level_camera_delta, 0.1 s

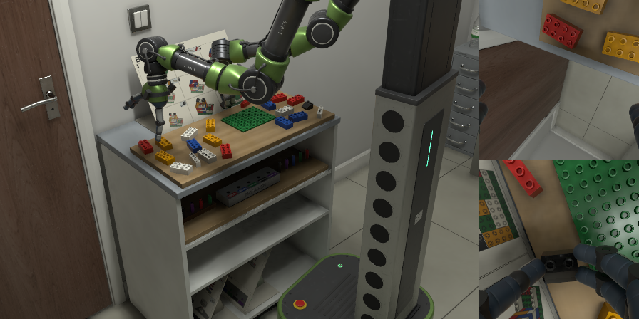R -79 856 1855, 15 98 12, 43 5 -90, 25, tips 0 -21 144, 12 21 146, -12 21 146. L -324 765 1529, -44 88 18, 64 45 -62, 126, tips 0 75 145, 12 -74 147, -12 -74 147. Base. Camera 930, -2 51 86, 100 3 0

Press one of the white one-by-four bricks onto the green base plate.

R518488477504547515485t500531484i500473489m500473489 L500500500500500500500 B500500500
